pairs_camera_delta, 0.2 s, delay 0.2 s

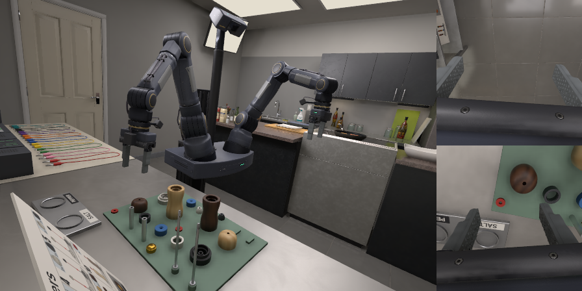R -277 69 717, -16 97 16, 91 21 -35, 72. L 443 -44 984, -11 96 25, 70 -10 70, 110. Base. Camera 1291, 11 -96 -25

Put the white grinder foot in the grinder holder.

R: position x=+81 y=+3 z=+47 rotation rx=+6.4 ry=-3.9 rz=-4.4 | L: position x=+0 y=+0 z=+0 rotation rx=-0.1 ry=+0.0 rz=+0.0 | base forward=+0 left=+0 turn_left=+0.0
